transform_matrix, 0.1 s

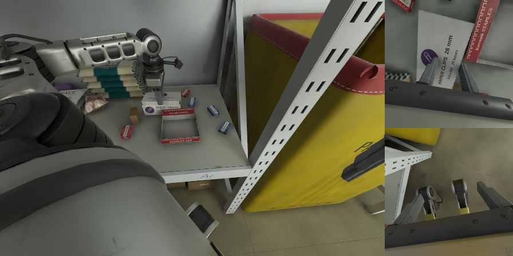R 330 -87 728, 0 0 -100, 0 -100 0, 110. L 345 511 585, 7 7 -99, -66 -75 -10, 43. Base. Head 47 46. Camera 95 59 920, 48 51 -72, 73 -69 0
right matrix: 1.000 0.000 0.000 0.330 0.000 -1.000 0.000 -0.087 0.000 0.000 -1.000 0.728; gripper: 0.110
left matrix: 0.750 -0.658 0.073 0.345 -0.662 -0.746 0.074 0.511 0.006 -0.104 -0.995 0.585; gripper: 0.043
base: 0.000 0.000 0.000
head: 0.814 0.799

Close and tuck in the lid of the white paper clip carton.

left matrix: 0.750 -0.659 0.062 0.343 -0.662 -0.747 0.063 0.509 0.005 -0.088 -0.996 0.584; gripper: 0.040
